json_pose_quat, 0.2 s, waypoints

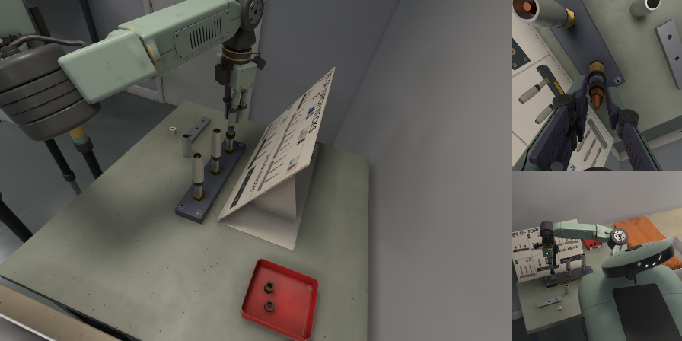R 612 290 151, 0 0 -100, -94 34 0, 21. Base. Camera 899 -192 526, -26 65 -71, 86 49 14
{"arm": {"position": [0.612, 0.290, 0.151], "rotation": [0.001, -0.575, 0.818, -0.001], "gripper": 0.021}, "base": [0.000, 0.000, 0.000]}

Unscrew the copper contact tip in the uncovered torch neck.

{"arm": {"rotation": [0.001, -0.360, 0.933, -0.001]}}
